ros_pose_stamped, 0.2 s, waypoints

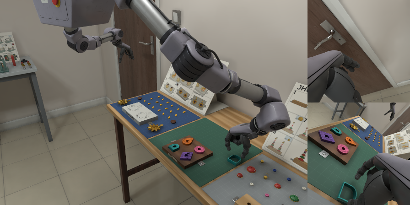R 252 -577 49, 0 1 -100, 27 96 1, 28, tips 15 17 125, 23 76 126, 5 43 74, -11 40 66, -27 38 60. L 593 424 159, 0 0 -100, -100 0 0, 96, tips 15 12 123, 26 -105 124, 5 -106 125, -16 -106 122, -40 -102 103. Base. Camera -482 -837 614, 66 61 -44, 67 -74 -3
right_pose: {position: {x: 0.2525, y: -0.5767, z: 0.0493}, orientation: {x: 0.139, y: 0.990, z: 0.004, w: 0.002}}
right_gripper: {position: 0.0280}
right_thumb: {thumb_x: 0.0150, thumb_y: 0.0167, thumb_z: 0.1245}
right_index: {index_x: 0.0231, index_y: 0.0760, index_z: 0.1255}
right_middle: {middle_x: 0.0050, middle_y: 0.0433, middle_z: 0.0738}
right_ring: {ring_x: -0.0113, ring_y: 0.0398, ring_z: 0.0655}
right_little: {little_x: -0.0270, little_y: 0.0375, little_z: 0.0595}
left_pose: {position: {x: 0.5930, y: 0.4245, z: 0.1587}, orientation: {x: -0.707, y: 0.707, z: 0.000, w: 0.001}}
left_gripper: {position: 0.0960}
left_thumb: {thumb_x: 0.0150, thumb_y: 0.0120, thumb_z: 0.1231}
left_index: {index_x: 0.0259, index_y: -0.1054, index_z: 0.1244}
left_middle: {middle_x: 0.0050, middle_y: -0.1062, middle_z: 0.1253}
left_ring: {ring_x: -0.0161, ring_y: -0.1063, ring_z: 0.1217}
left_little: {little_x: -0.0397, little_y: -0.1020, little_z: 0.1032}
base: {forward: 0.0000, left: 0.0000, turn_left: 0.000}

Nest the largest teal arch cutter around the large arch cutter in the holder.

right_pose: {position: {x: 0.2512, y: -0.5777, z: 0.0483}, orientation: {x: 0.138, y: 0.990, z: -0.002, w: 0.000}}
right_gripper: {position: 0.0282}
right_thumb: {thumb_x: 0.0148, thumb_y: 0.0166, thumb_z: 0.1245}
right_index: {index_x: 0.0228, index_y: 0.0760, index_z: 0.1255}
right_middle: {middle_x: 0.0050, middle_y: 0.0433, middle_z: 0.0737}
right_ring: {ring_x: -0.0115, ring_y: 0.0399, ring_z: 0.0652}
right_little: {little_x: -0.0270, little_y: 0.0375, little_z: 0.0596}
left_pose: {position: {x: 0.5927, y: 0.4244, z: 0.1586}, orientation: {x: -0.707, y: 0.707, z: 0.000, w: 0.000}}
base: {forward: 0.0000, left: -0.0001, turn_left: 0.000}
